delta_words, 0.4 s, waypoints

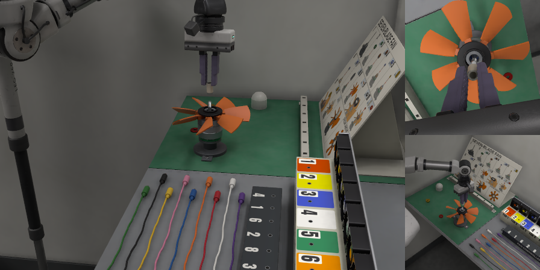R 10 428 1240, -2 99 -12, -96 1 28, 14. Base. Camera 1437, -1 42 91, 100 1 0

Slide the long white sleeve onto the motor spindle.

R down 19 tipleft 1 close 14 B500500500
